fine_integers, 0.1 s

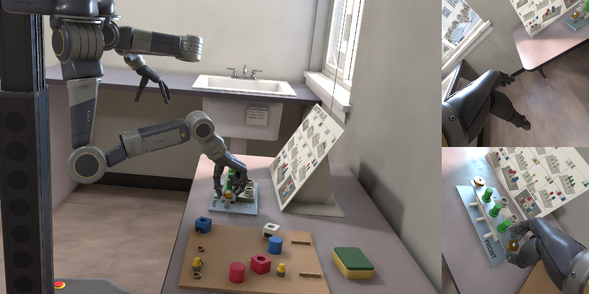R 492 -161 62, 0 0 -100, 92 38 0, 37, tips 15 21 124, 24 73 125, 6 72 125, -10 41 65, -22 40 58. L 244 438 205, 0 0 -100, -100 0 0, 96, tips 15 12 123, 21 -106 124, 4 -106 125, -13 -107 122, -28 -104 102. Base. Camera 305 -1387 556, 12 95 -28, 99 -10 8
49186,-16097,6192,17428,26130,9,3660,1484,2095,12400,2392,7262,12496,631,7247,12506,-982,4083,6533,-2186,3976,5792,24420,43824,20513,22205,-22204,-26,9600,1506,1199,12309,2109,-10567,12423,401,-10621,12530,-1253,-10689,12154,-2814,-10438,10222,0,0,0

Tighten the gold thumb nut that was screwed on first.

49188,-16098,6161,17455,26122,10,2806,1483,2485,12399,2397,6892,12496,631,6768,12506,-983,3985,6632,-2079,3875,5937,24427,43811,20519,22210,-22208,-32,9600,1506,1199,12309,2109,-10567,12423,401,-10620,12530,-1253,-10689,12155,-2814,-10438,10222,18,4,-4
